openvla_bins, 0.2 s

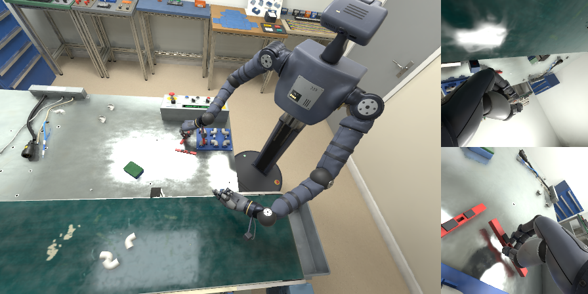R -225 -78 1203, -27 42 86, -96 -9 -26, 5, tips 27 38 123, 22 62 126, 5 54 123, -10 43 56, -22 42 51. L -18 190 773, -77 -63 -12, 38 -30 -88, 0, tips 15 -36 125, 16 -58 126, 7 -44 74, -10 -40 66, -21 -40 59. Base. Camera 1011, 13 -55 -83

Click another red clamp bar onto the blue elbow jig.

128 132 134 128 128 128 0 127 128 128 128 128 128 128 127 128 128 128 128 128 128 128 128 128 128 128 128 128 0 128 128 128 128 128 128 128 128 128 128 128 128 128 128 128 128 128 128
